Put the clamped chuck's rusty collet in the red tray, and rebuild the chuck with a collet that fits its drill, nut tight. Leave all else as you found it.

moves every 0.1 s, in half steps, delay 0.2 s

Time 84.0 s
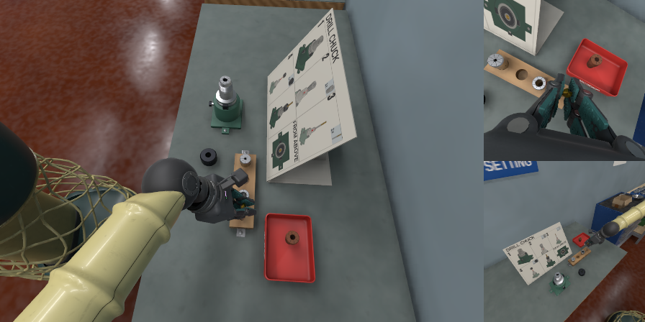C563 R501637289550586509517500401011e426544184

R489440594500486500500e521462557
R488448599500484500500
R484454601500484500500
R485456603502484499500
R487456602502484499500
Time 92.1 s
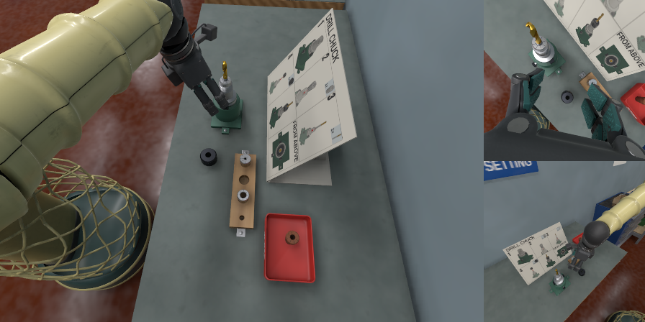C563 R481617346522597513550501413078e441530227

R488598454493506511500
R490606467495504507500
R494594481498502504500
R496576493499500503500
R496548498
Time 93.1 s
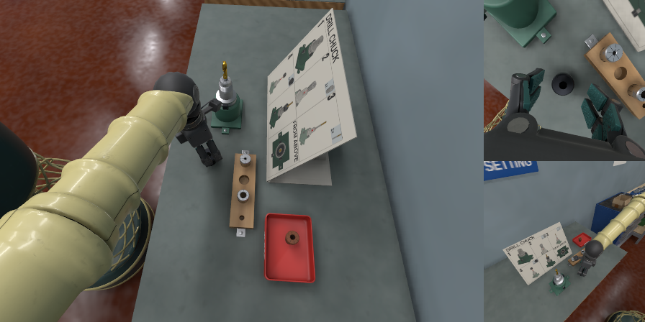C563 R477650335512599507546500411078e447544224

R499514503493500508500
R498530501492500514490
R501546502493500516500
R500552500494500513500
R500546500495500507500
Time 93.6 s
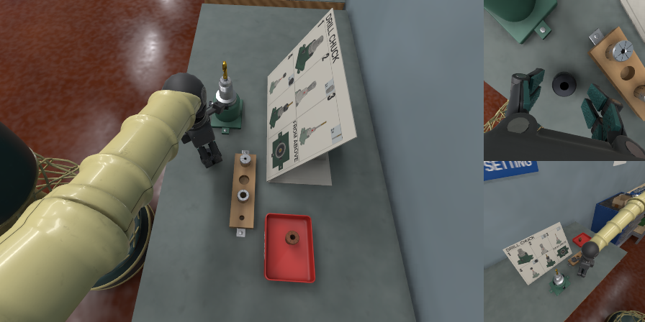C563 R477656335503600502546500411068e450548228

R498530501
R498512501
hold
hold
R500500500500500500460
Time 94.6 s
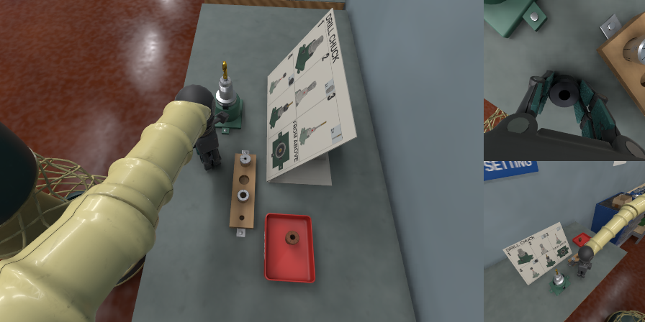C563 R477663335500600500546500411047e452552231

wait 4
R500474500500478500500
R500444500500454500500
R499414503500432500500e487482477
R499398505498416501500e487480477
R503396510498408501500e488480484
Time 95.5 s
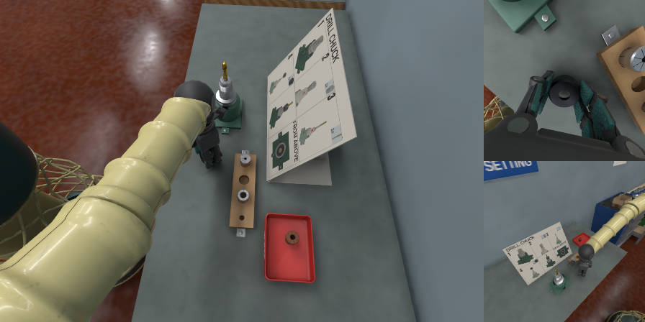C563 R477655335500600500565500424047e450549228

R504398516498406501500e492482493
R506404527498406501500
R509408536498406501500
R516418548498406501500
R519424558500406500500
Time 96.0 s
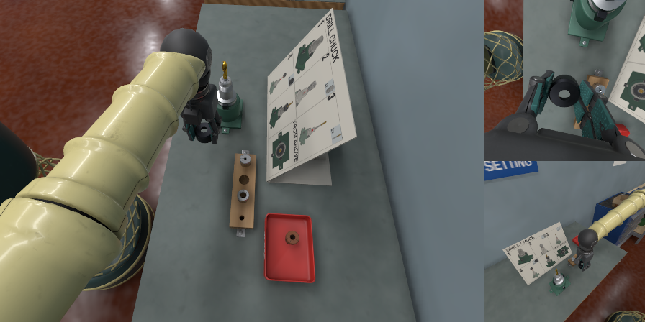C563 R478628339500600500600500501047e449545227

R522434570500406500500
R525438580500404500500
R525446587500404500500
R526454589500406500500
R525468580499408498500
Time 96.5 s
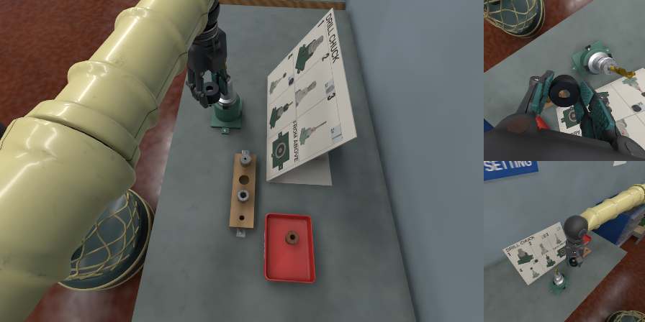C563 R484609357499600500562500579047e452545245

R523480572499406498500
R517508557502406499500
R514538540502406499500
R508570518500408500500
R501590506500410500500
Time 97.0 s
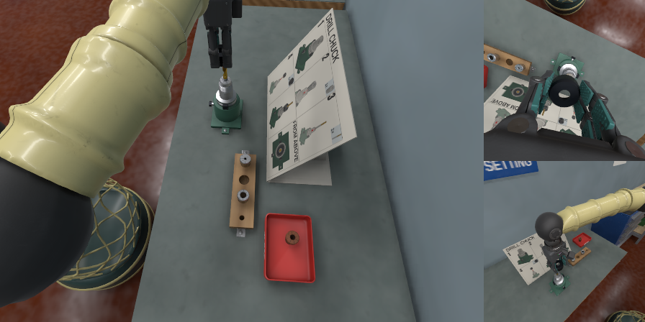C563 R490606377500600500470500595047e456553263

R500582500502428499500
R499560498502450499500
R497528499500474500500e506526499
hold
R498500501
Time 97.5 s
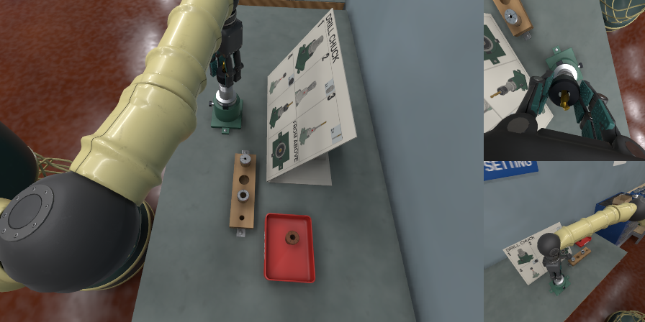C563 R491624378500600500423500564047e459565263

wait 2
R500498500
R500500500
R497504499
R497506499
R500506500
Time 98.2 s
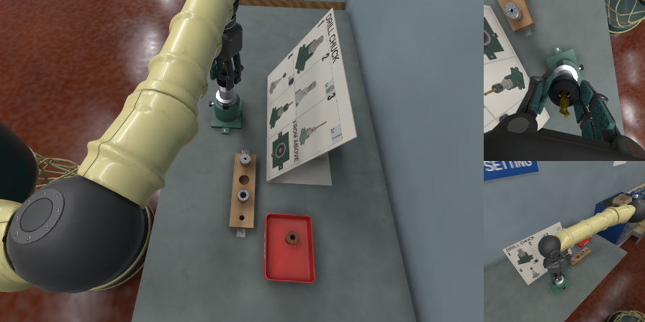C563 R491625378500600500423500564047e459566263

R500506500
R500506500
R500506500
R500506500
R500506500
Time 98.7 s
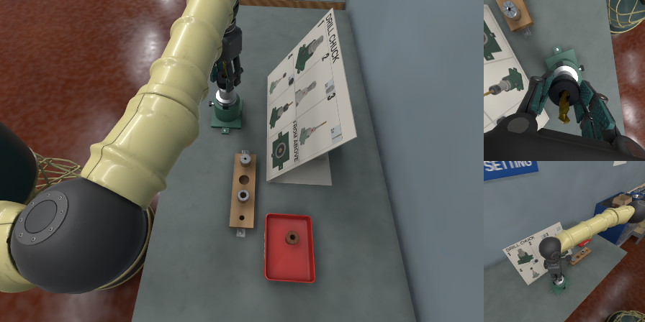C563 R490627378499600500423500564047e460567263

R500498500
hold
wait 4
R500500500499544498500
R500502500499588498500
R500502500499602498500
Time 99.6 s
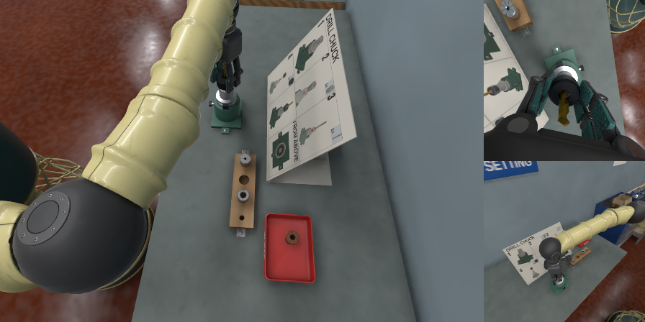C563 R490627378499600500425500567047e459566263

R500502500499604498500
R500502500499604498500
R500502500499604498500
R500502500499606498500
R500502500499606498500
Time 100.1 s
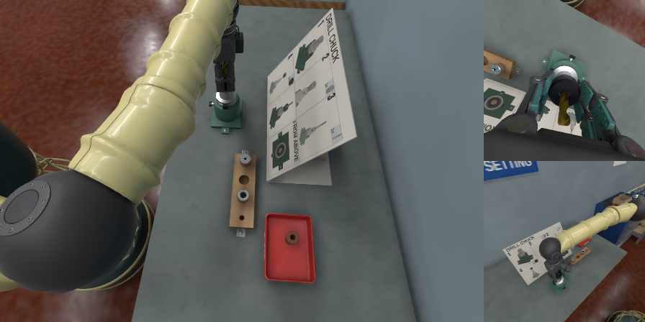C563 R490627378500600500513500599047e458561263

R500502500499604498500
R500502500499606498500
R500502500500606500500
R500502500500604500500
R500502500499606498500
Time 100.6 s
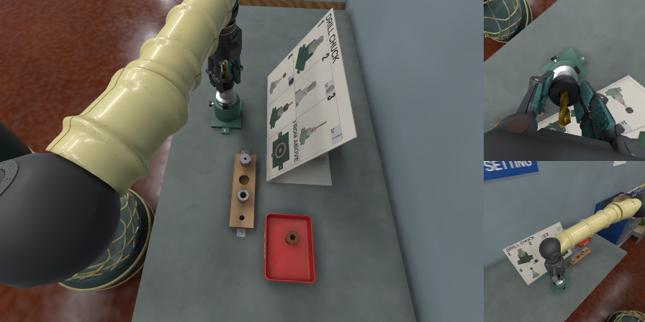C563 R490627378500600500594500534047e456554265

R500502500499606498500
R500504500499606498500
R500504500499604498500
R500504500499604498500
R500504500499604498500
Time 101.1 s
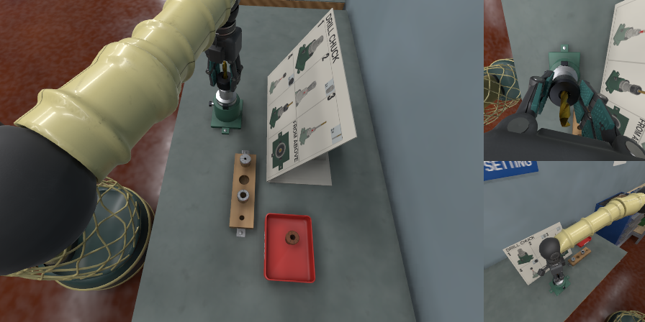C563 R490627378499600500585501448047e453546267

R500504500499604498500
R500504500499604498500
R500504500499606498500
R500504500499608498500
R500504500499608498500
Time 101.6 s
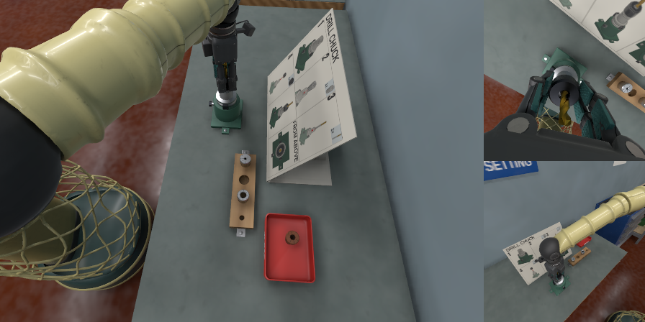C563 R490627378499600501504501400047e449537271

R500506500499610498500
R498506501499610498500
R498506501499610498500
R497506499497602499500
R499506498497566499500
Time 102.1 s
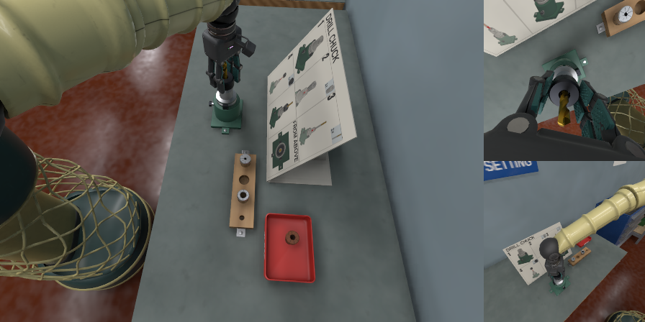C563 R491627378500600501416500445047e442526277

hold
hold
hold
R500500500500500500500
hold
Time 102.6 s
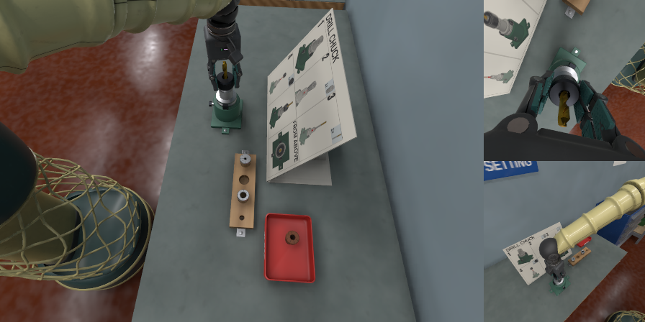C563 R491627378500600500402500482047e440523280

hold
hold
R500498500500500500500
hold
hold
hold
R500500500500500500513
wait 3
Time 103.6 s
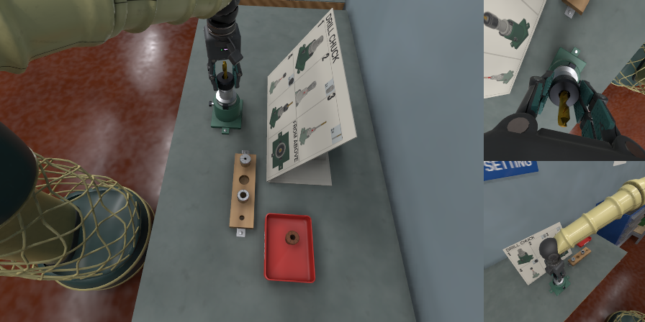C563 R491627378500600500402500482061e440523280

R498500501500488500500
R498502501500450500500
R499506498498414501500
R499506498498396501500
R500502500500392500500
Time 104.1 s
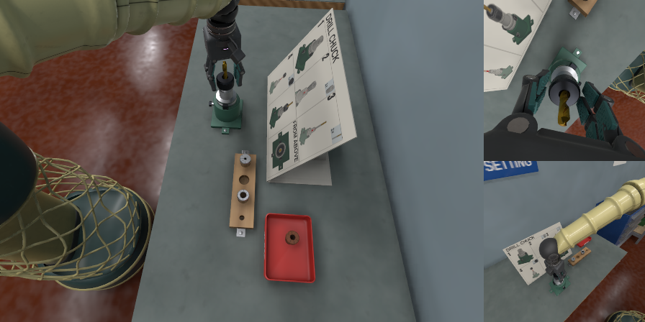C563 R490627378500600500409500458060e443527277

R498500501500390500500
R500498500500390500500
R502500499500392500500
R500500500501394502500
R500500500499396503500
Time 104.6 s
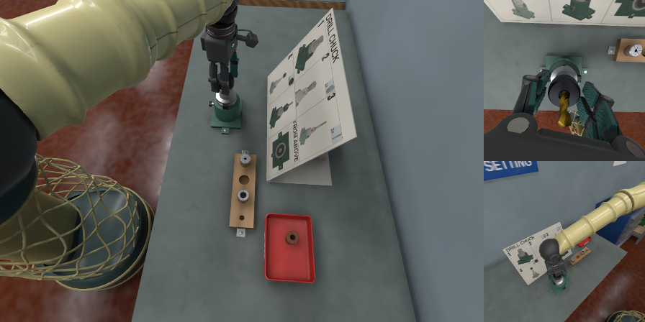C563 R490628378500600500489500401060e449538270

R500498500500396500500
R498500501500394500500
R500500500500394500500
R500500500500396500500
R500500500500396500500
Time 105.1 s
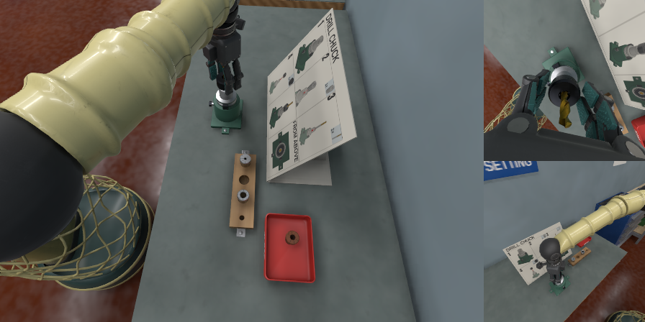C563 R490628377500600500577500437060e454547266

R498500501498394501500
R500500500498396501500
R501500502500396500500
R500498500500394500500
R500500500500394500500
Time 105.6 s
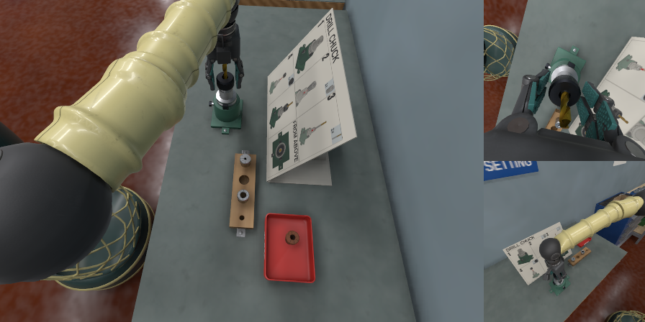C563 R490628377500600500596500529060e456555264

R498500501500396500500
R498500501500396500500
R500500500498396501500
R500498500498396501500
R499500503500396500500
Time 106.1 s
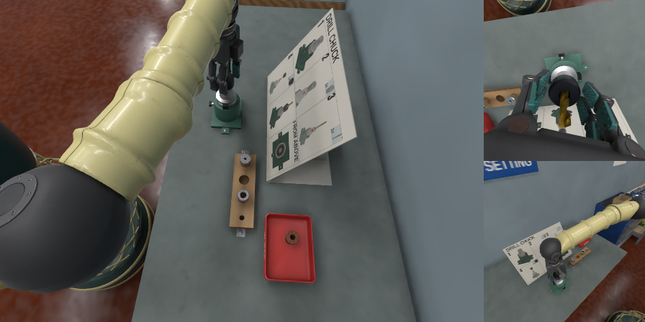C563 R490628377500600500527500596060e458561263

R498500501500394500500
R500498500500398500500e507534496
R500500500499404498500
R500502500500438500500e505524501
R500498500500476500500
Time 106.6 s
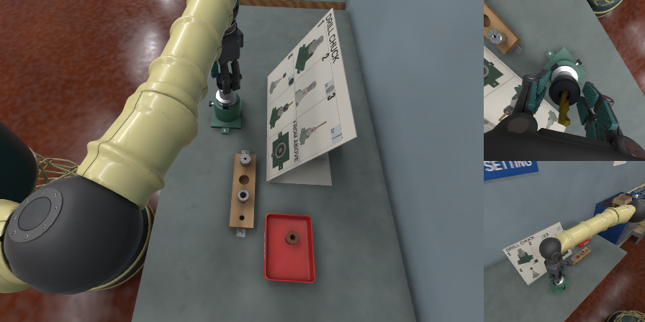C563 R490628378500600500430500571060e460568262

hold
R500500500500500500460
R500500500500500500460
R498500501500500500460
R502502499499502498460
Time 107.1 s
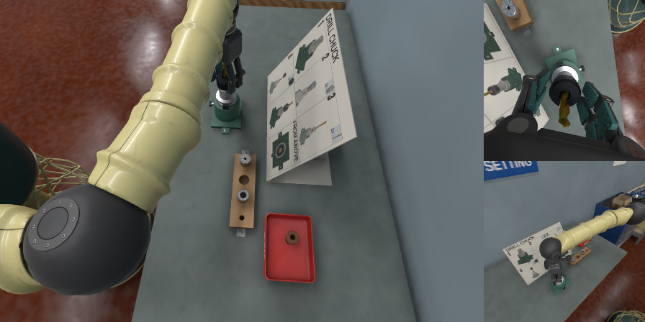C563 R491628378500600500422500563054e460570262

R500502500499506498490
R500502500500540500490e492460507
R500502500500580500490
R500502500499602498500
R500502500500606500500
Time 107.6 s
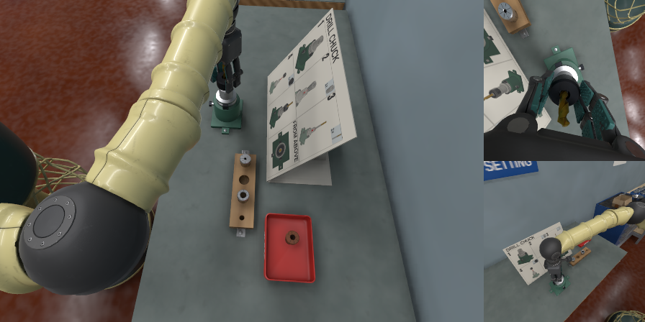C563 R490628378500600501444499583048e459564263

R500502500500606500500
R500502500500606500500
R500502500500606500500
R500502500500604500500
R500502500500606500500
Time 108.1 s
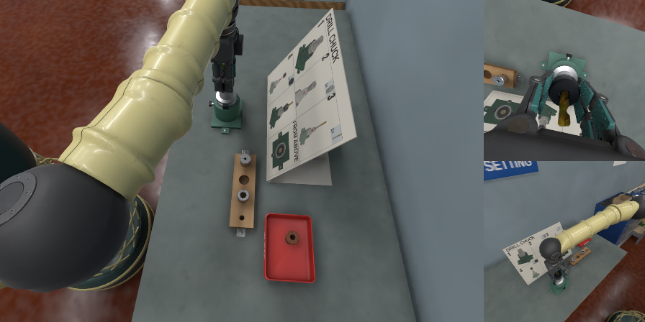C563 R490628378500600500530500595048e457558264

R500502500500606500500
R500502500500604500500
R500502500500604500500
R500504500499604498500
R500504500499606498500e486464512
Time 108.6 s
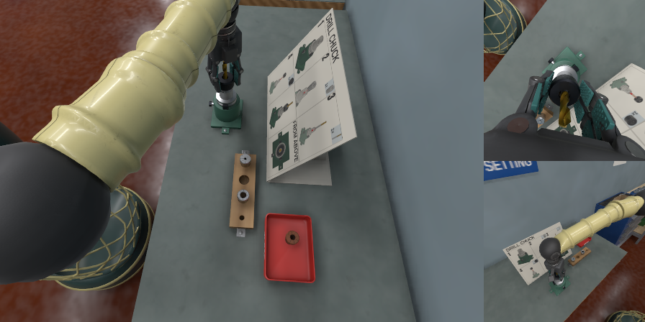C563 R490628378500600500596500527048e455550266

R500504500499604498500
R500504500499606498500
R500504500499606498500
R500504500499606498500
R500504500499606498500
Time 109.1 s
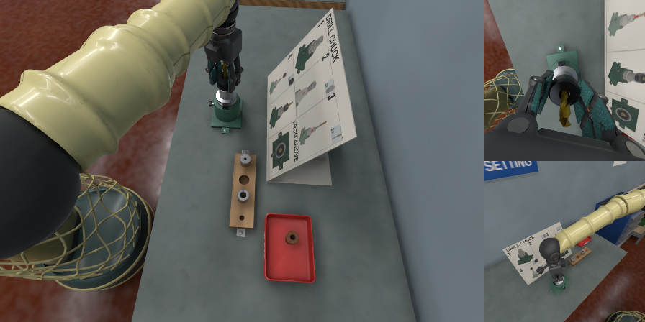C563 R490628378500600500575501434048e451541269

R500504500499608498500e477456525
R500504500499608498500
R500504500499602498500e485474518
R500506500499596498500
R500506500500596500500
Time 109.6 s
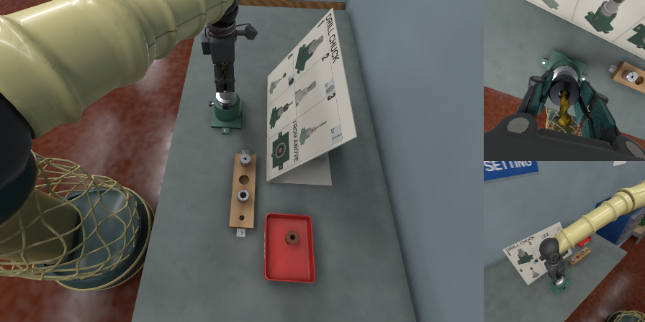C563 R490627378500600500476500403048e446532273

R500506500500604500500
R498506501499610498500
R497506499499610498500
R497506499499582498500
R499506498497536499500
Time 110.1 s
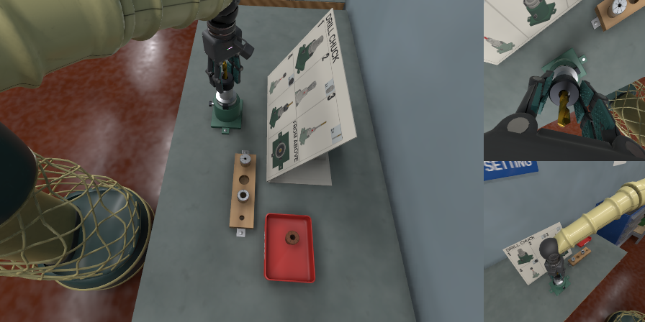C563 R491627378500600501410500456048e439523280

R499506498498508501500
hold
R500500500500500500500
hold
hold
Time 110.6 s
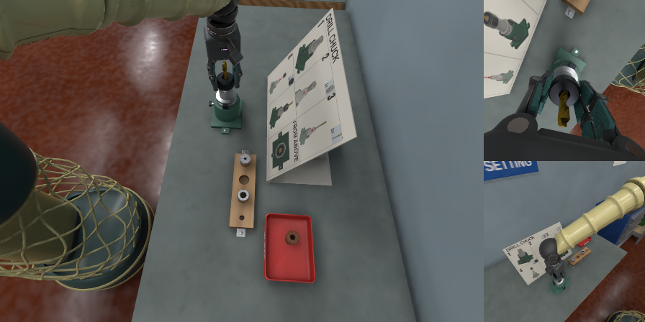C563 R491627378500600500402500482048e438521282

hold
hold
R500500500500500500512
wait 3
R498500501500478500500
R497504499500434500500
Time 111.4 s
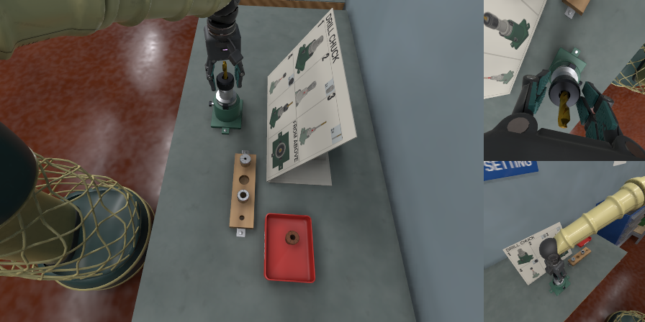C563 R491627378500600500402500482060e438521282

R499506498500402500500
R502502499498392501500
R501500502498390501500
R499498503500390500500
R500500500501390502500
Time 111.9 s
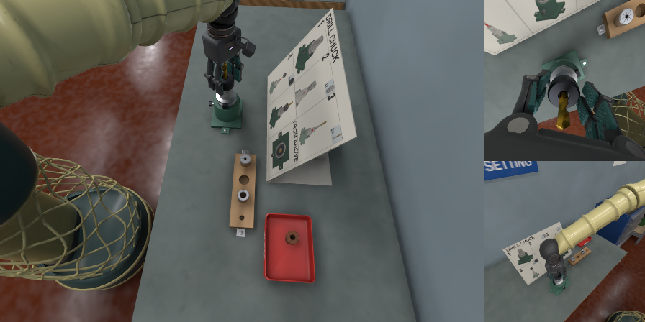C563 R490628378500600500457500410060e445530275

R501500497501390502500
R500500500500390500500
R498500501500392500500
R498500501500394500500
R500500500500396500500
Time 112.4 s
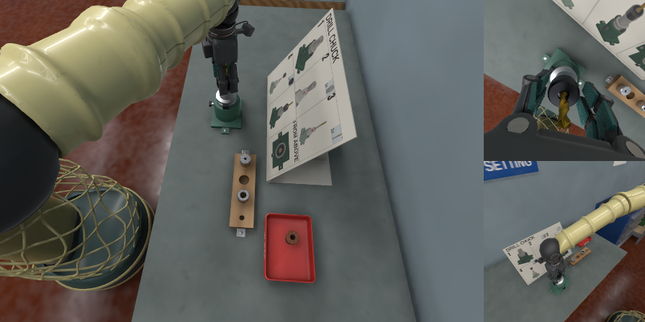C563 R490628378500600500547500412060e451541269

R500500500498396501500
R500500500498396501500
R501498502500396500500
R498500501500396500500
R500500500500396500500
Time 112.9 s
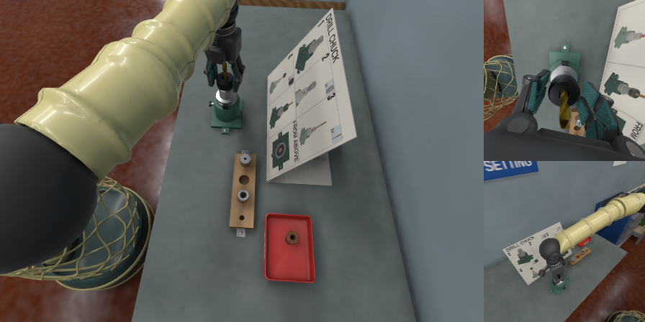C563 R491628378500600500600500490060e455550266

R500500500500396500500
R500500500498394501500
R500500500498396501500
R498500501500396500500
R500500500500394500500
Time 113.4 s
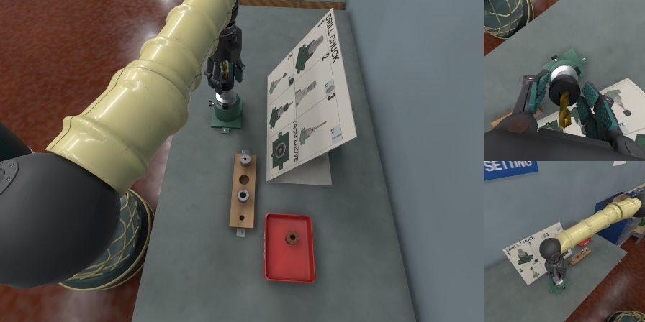C563 R491628378500600500555500584060e457557264

R500500500500394500500
R500500500498394501500
R498500501498394501500
R498500501500396500500
R498500501500398500500e507534496
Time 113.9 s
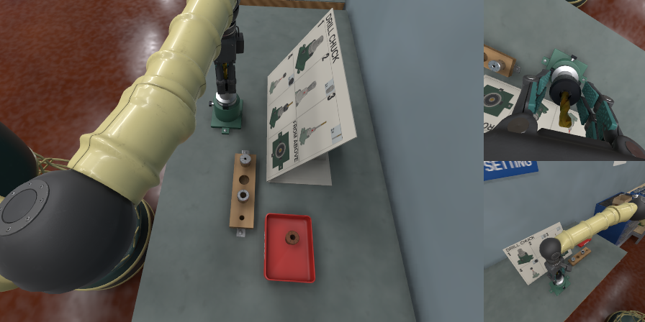C563 R490628377500600500469500595060e459563263

R500498500500420500500
R500502500500458500500
hold
hold
R500500500500502500460
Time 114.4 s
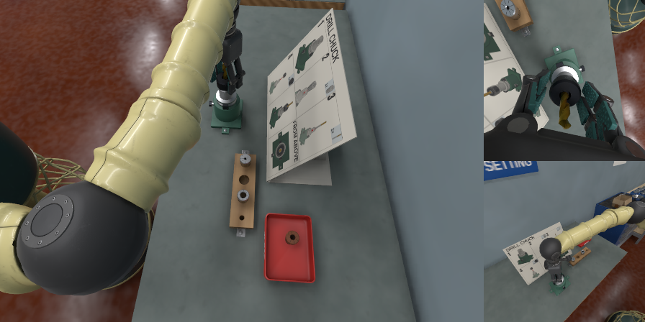C563 R490628377500600500422500563060e460568262

R500500500500500500460
R500500500500500500460
R500500500500500500490
R500500500499520498490
R500500500499562498490e499494503
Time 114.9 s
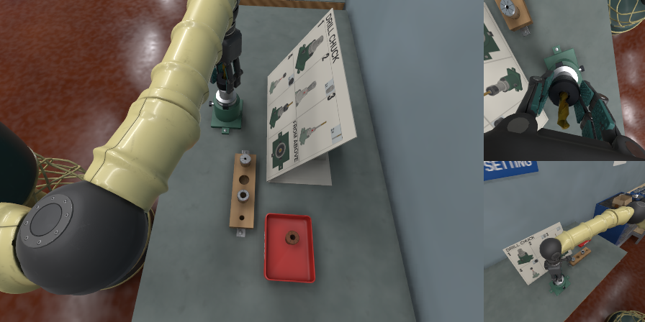C563 R490628378500600500422500563048e460568262

R500500500500594500500
R500500500500604500500
R500500500500604500500
R500500500500604500500
R500500500500604500500
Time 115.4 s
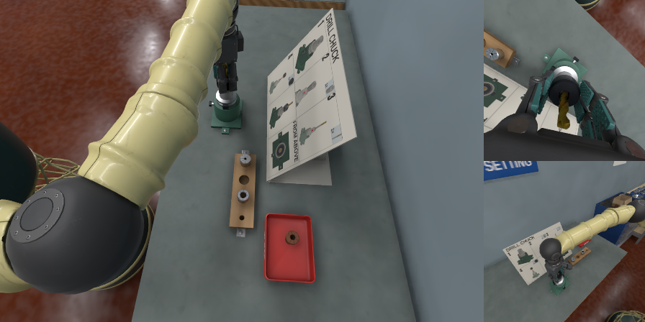C563 R490628378500600500491500600048e459565263

R500500500500604500500
R500500500500606500500
R500500500500604500500
R500500500499604498500e494480501
R500500500499606498500
